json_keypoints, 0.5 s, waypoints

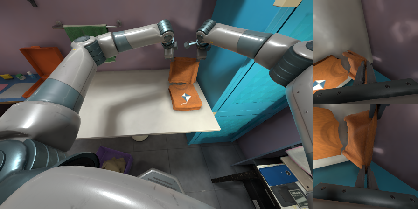R 885 -30 212, 62 -4 -79, 77 22 60, 8. L 840 137 212, 63 -10 -77, 77 21 60, 7. Base. Head 18 50. Camera 131 25 569, 61 20 -77, 31 -95 0
{"right": {"points": [811.4, -24.5, 305.8, 874.8, -32.6, 203.3, 896.2, -26.6, 219.8]}, "left": {"points": [764.6, 148.8, 305.0, 850.2, 140.3, 220.2, 829.1, 134.4, 203.9]}, "base": [0.0, 0.0, 0.000], "head": [0.313, 0.874]}

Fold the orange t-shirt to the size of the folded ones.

{"right": {"points": [813.5, -21.8, 304.4, 878.3, -32.7, 203.1, 898.6, -27.5, 218.9]}, "left": {"points": [769.9, 151.7, 303.8, 855.6, 140.1, 219.7, 835.9, 135.0, 204.2]}}
